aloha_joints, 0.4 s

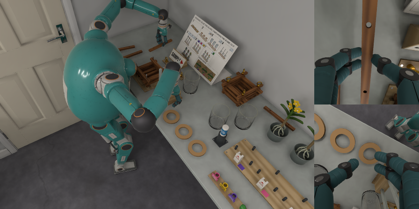R joints 95 102 -68 134 112 -90 -80, 305 -313 206, -1 -1 -100, -70 71 0, 25, tips 0 -22 146, 12 21 147, -12 20 146. L joints 83 78 -77 97 -85 79 -32, 476 348 72, 0 1 -100, 35 -94 -1, 12, tips 0 15 145, 12 -14 146, -12 -14 147. Torso joints 474. Base. Camera -2 -1051 1178, 19 60 -78, 96 -29 1
[1.444, 1.367, -1.340, 1.701, -1.491, 1.378, -0.561, 0.09, 0.000, 0.015, 0.145, 0.012, -0.014, 0.146, -0.012, -0.014, 0.147, 1.664, 1.786, -1.185, 2.340, 1.953, -1.564, -1.400, 0.20, 0.000, -0.022, 0.146, 0.012, 0.021, 0.147, -0.012, 0.020, 0.146, 0.474, 0.000, 0.000, 0.000]

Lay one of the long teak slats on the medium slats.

[1.599, 1.372, -1.303, 1.860, -1.404, 1.509, -0.392, 0.00, 0.000, -0.011, 0.131, 0.012, 0.007, 0.136, -0.012, 0.008, 0.137, 1.664, 1.786, -1.185, 2.340, 1.953, -1.564, -1.401, 0.20, 0.000, -0.021, 0.146, 0.012, 0.021, 0.147, -0.012, 0.021, 0.146, 0.474, 0.000, 0.000, 0.000]
